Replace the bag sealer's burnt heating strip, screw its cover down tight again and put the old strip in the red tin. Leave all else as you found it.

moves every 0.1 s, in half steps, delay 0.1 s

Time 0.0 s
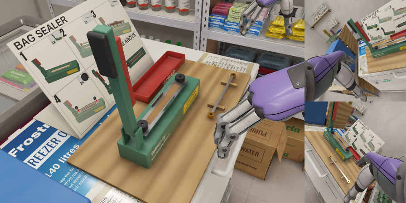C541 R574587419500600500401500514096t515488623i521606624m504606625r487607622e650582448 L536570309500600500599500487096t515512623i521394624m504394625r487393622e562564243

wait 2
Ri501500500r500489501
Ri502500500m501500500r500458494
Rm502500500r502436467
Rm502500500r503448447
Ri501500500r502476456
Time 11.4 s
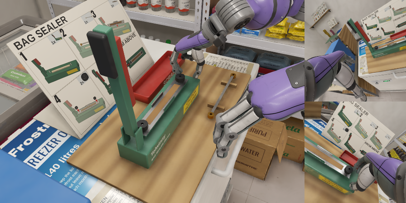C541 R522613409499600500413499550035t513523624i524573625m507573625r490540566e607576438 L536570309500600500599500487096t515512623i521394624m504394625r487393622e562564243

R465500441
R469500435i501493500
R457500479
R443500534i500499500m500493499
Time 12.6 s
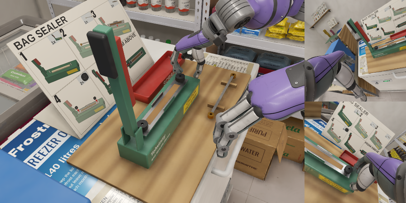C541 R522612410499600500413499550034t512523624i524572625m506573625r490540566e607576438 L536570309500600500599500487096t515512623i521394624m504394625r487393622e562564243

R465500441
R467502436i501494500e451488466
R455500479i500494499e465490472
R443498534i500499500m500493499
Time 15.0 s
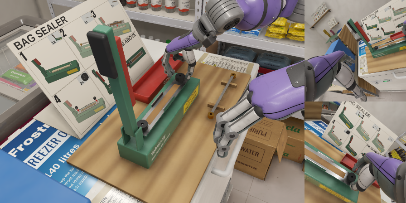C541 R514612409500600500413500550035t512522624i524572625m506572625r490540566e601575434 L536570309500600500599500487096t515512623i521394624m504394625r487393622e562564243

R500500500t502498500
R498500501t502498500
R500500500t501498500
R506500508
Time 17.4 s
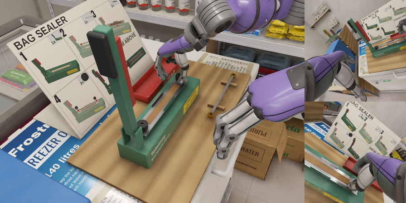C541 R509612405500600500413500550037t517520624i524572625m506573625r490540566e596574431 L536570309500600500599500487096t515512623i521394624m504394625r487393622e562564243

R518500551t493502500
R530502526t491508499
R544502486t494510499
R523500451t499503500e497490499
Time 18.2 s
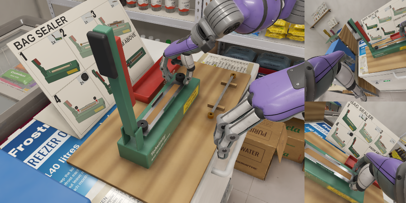C541 R513612403500600500413500550036t514522624i524572625m506573625r490540566e598574432 L536570309500600500599500487096t515512623i521394624m504394625r487393622e562564243

R519498531
R525498543
R514500549t494503500
R510502511t494509499
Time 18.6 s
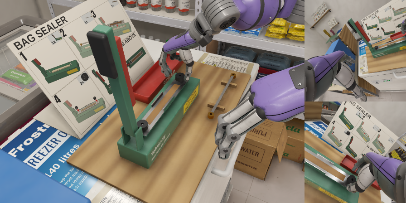C541 R513611410500600500413500550043t516515625i524572625m506573625r490540566e599575433 L537570309500600500599500487096t515512623i521394624m504394625r487393622e562564243

R513502467t498507499
R511500464t500503500
Rt502501500
Rt502499500
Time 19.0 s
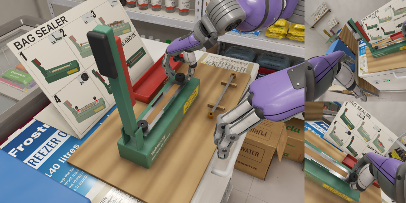C541 R515612406500600500413500550035t513523624i524572625m506573625r490540566e600575434 L536570309500600500599500487096t515512623i521394624m504394625r487393622e562564243

hold
Rt501503500i500497500m500497500
Rt500504500i500495500m500495500
Rt500504500i500495500m500495500
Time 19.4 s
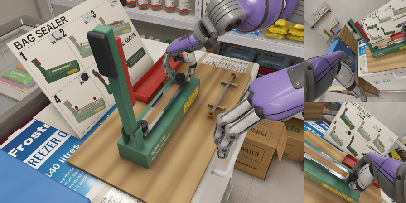C541 R515612406500600500413500550033t515523624i524571625m506571625r490540566e600575434 L536570309500600500599500487096t515512623i521394624m504394625r487393622e562564243

Rt500504500i500495500m500495500
Rt500499500i500495500m500495500
Ri500494500m500495500
Ri500494500m500495500
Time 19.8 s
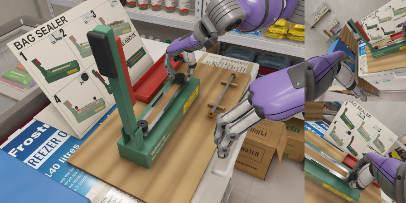C541 R515612406500600500413500550025t515525624i524564626m506565625r490540566e600575434 L536570309500600500599500487096t515512623i521394624m504394625r487393622e562564243

Ri500494500m500495500
Ri500500499m500495500
Rm500495500
Rt500502500i499497499m500499499
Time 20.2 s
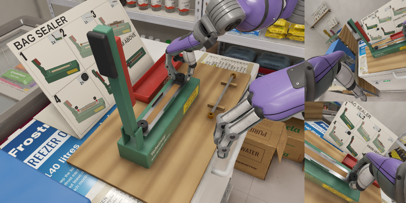C541 R514612407500600500413500550022t515524624i524562626m506560626r490540566e600575434 L536570309500600500599500487096t515512623i521394624m504394625r487393622e562564243

Rt501507499i499493499m500497498
Rt501512498i499491499m500495497r500500497
Rt501512497i499491498m500494497
R502500499500498500500t501513497i498491497m499494497r500500497
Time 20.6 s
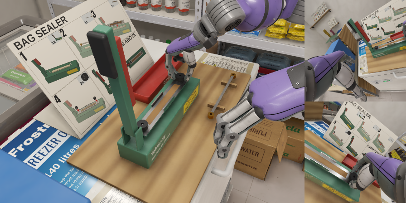C541 R515612407500600500413500550020t515525624i524561626m506559625r490540565e600575434 L536570309500600500599500487096t515512623i521394624m504394625r487393622e562564243

R501500497500484500500t501514496i498490496m499493497r500500497e510494506
R501500497500470500500t501513497
R502498499500464500500i498490497r500500497
R501498497500462500500m500494498r500501497
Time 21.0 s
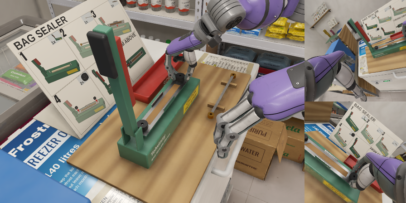C541 R515612407500600500407500536018t516526624i524561626m506558625r490540561e602575435 L536570309500600500599500487096t515512623i521394624m504394625r487393622e562563243

R501500497500464500500
R501500497498466501500t497513497i498488496m500496498r500501498
R501498497498478501500
R502500499500506500500t494513497r500501498
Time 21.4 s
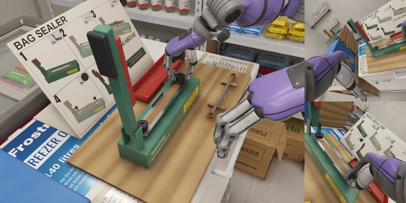C541 R514612407500600500401500513018t520526624i524563626m506557625r490541558e605577437 L536570309500600500599500487096t515512623i521394624m504394625r487393622e562564243

hold
Rt492513496r500501499
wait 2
R499498498
R500496500t492513496m500497499r500501500
R502492499
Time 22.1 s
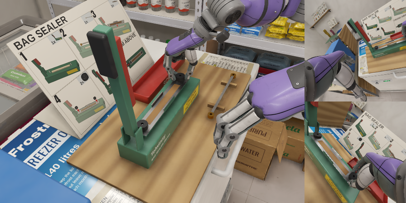C541 R514612407500600500402500518018t518526624i524562626m506557625r490543556e605577437 L536570309500600500599500487096t515512623i521394624m504394625r487393622e562564243

R502488499
R500482500
R502474499500500500500
R506468504502506499500
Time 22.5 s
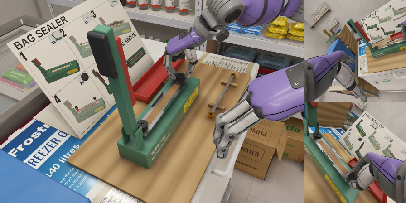C541 R514610407499600500402500518018t512527624i524561626m506558625r490543556e605576437 L536570309500600500599500487096t515512623i521394624m504394625r487393622e562564243

R510468515500512500500t504512497i499491497
R527476538500520500500
R544488561499526498500t506512497
R555496574499528498500
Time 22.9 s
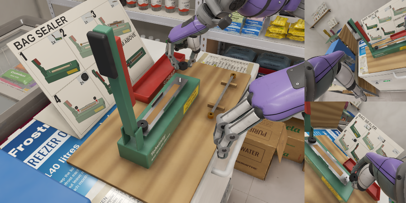C541 R517604411500600500404499526017t509527623i525559625m506559626r490543556e607574438 L536570309500600500599500487096t515512623i521394624m504394625r487393622e562564243

R557500577502528499500t506513498m500495498e559502525
R557502579502530499500e559500523
R556506575499530498500
R544532561499522498500
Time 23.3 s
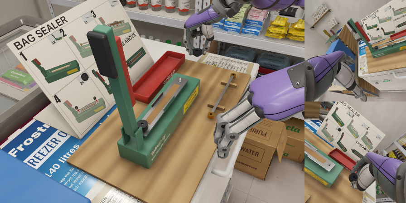C541 R530603428500600500412500547018t511526624i525559625m506558625r490543556e620575444 L536570309500600500599500487096t515512623i521394624m504394625r487393622e562563243

R531562543502512499500t505514497i497491497
R515582522
R506588508500502500500
R502580504
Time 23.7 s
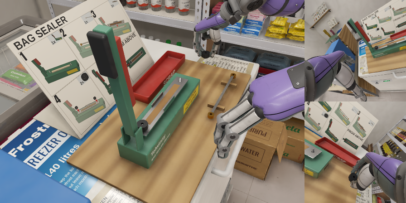C541 R537615437500600501418500557018t512526624i524560626m506558625r490543556e629579446 L536570309500600500599500487096t515512623i521394624m504394625r487393622e562563243

R502562504500500500500
R503546501t505514496i498489496m500497499
R500528500
R500512500
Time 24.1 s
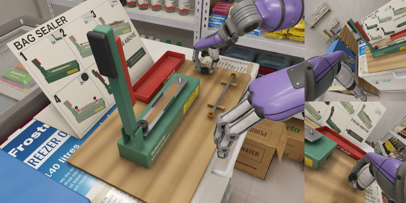C541 R538628438501600500418500557018t513526624i524560626m506557625r490543556e631583447 L536570309500600500599500487096t515512623i521394624m504394625r487393622e562563243

hold
hold
hold
Rt501507498i499494498m500499499
R500498500t499500500i500499500m500500501
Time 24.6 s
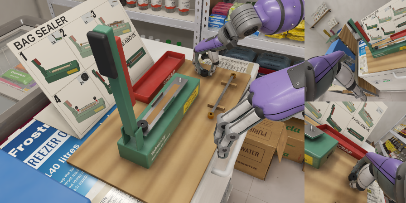C541 R538631438500600500418500557018t515525624i524560626m506557625r490543556e631583447 L536570309500600500599500487096t515512623i521394624m504394625r487393622e562563243

Rt500499500i500501500m500501500
R500496500t500499500i500502500m500502500
R498494501t501498500i500502500m500503500
R498490501t501498500i500503500m500503500
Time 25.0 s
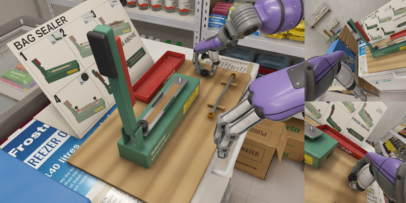C541 R538631438500600500418500557021t514524624i524562626m506558626r490543556e631583447 L536570309500600500599500487096t515512623i521394624m504394625r487393622e562563243

R500472500t501493500i500511500m500513500r500498504
R500448500t500493500i500512499m500514499r500497506
R500424500498502501500t500496500i500509499m500512500r500497507e496480500
R499406498497504504500t500501500m500505500r500499505e490476498
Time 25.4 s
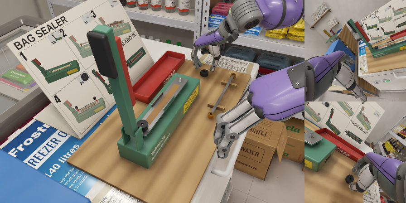C541 R538624438500600500418500557037t515518624i524571626m506569625r490541559e630582447 L536570309500600500599500487096t515512623i521394624m504394625r487393622e562563243

R492406484495508504500r500500504e478474495 Le500502500
R480414467495510504500e462472489
R464442442494510505500
R449478420494510505500r500500501
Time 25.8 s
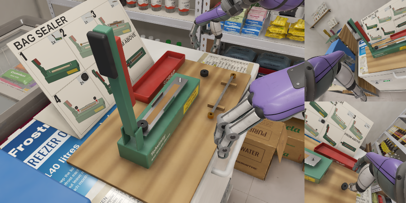C541 R535604435497600497421499561041t515519624i524575625m506574625r490540565e626576445 L536570309500600500599500487096t515512623i521394624m504394625r487393622e562563243

R442496410494510505500
R444500409494510505500
R446502410494510505500e428486461
R445502411494510507500e428486455
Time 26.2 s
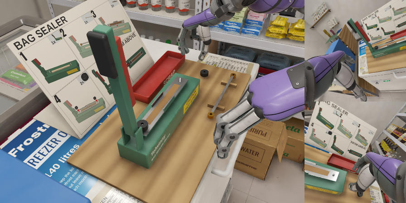C541 R524601416493599492426500567040t515519624i524575625m506574625r490540566e609573439 L536570309500600500599500487096t515512623i521394624m504394625r487393622e562563243

R445502411494510507500e430492451
R445502411494512507500e429494443
R442500410494512507500e429490434
R444502409494510505500e433492430
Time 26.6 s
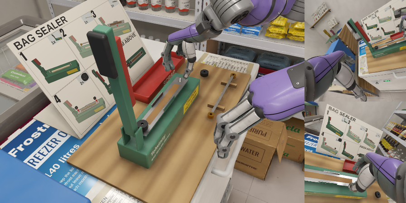C541 R511601396487599489432499574040t515519624i524575625m506574625r490540566e593571428 L536570309500600500599500487096t515512623i521394624m504394625r487393622e562563243

R443500408493508508500e439496427
R445502413494508507500e447496426
R446502415
R451502419
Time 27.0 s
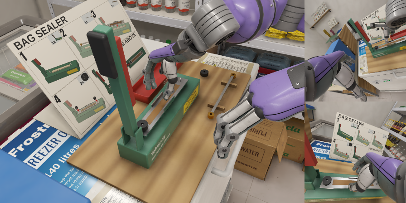C541 R498602376482597485438500578040t515519624i524575625m506574625r490540566e580569412 L536570309500600500599500487096t515512623i521394624m504394625r487393622e562563243

R465512441
R480518467
R490514487
R496506495
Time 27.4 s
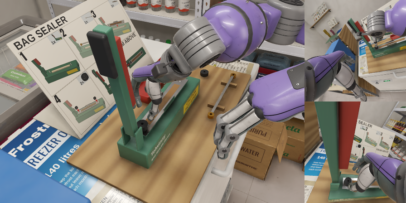C541 R490603363482597485438500579040t515519624i524575625m506574625r490540566e572570398 L536570309500600500599500487096t515512623i521394624m504394625r487393622e562563243

hold
hold
hold
R499516498t500502500i500498500m500499500
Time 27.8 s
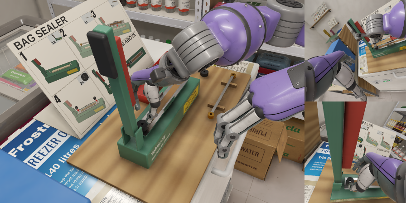C541 R489605362481597485438500578040t515519624i524575625m506574625r490540566e572571397 L536570309500600500599500487096t515512623i521394624m504394625r487393622e562563243

R497532495t500504500i499499500m500498500
R497536495t500502500i500499500m500499500
R497530495t500503500i500499500m500498500
R499518498t500499500m500501500
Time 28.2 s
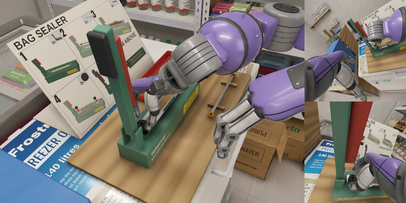C541 R489611361481597485438500578036t515522624i524574625m506573625r490540566e572574397 L536570309500600500599500487096t515512623i521394624m504394625r487393622e562563243

R500506500m500501500
Rm500501500
hold
Rt500502500i500498500m500497500
Rt500504500i500496500m500495500
Rt500504500
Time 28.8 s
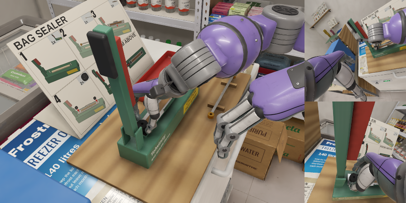C541 R489612361481597485438500578036t515521624i524572625m506573625r490540566e571575397 L536570309500600500599500487096t515512623i521394624m504394625r487393622e562563243

Rt500504500i500496500m500495500
Rt500499500i500496500m500500499
Ri500496500m500500499
Ri500496500
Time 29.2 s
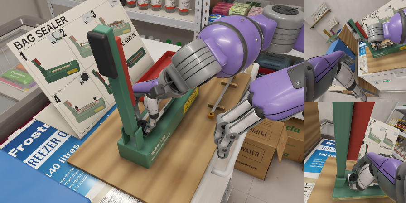C541 R489612361481597485438500578030t515523624i524567625m506570626r490540566e571575397 L536570309500600500599500487096t515512623i521394624m504394625r487393622e562563243

Ri500496500
Ri500496500m500501500
Ri500496500
Ri500496500
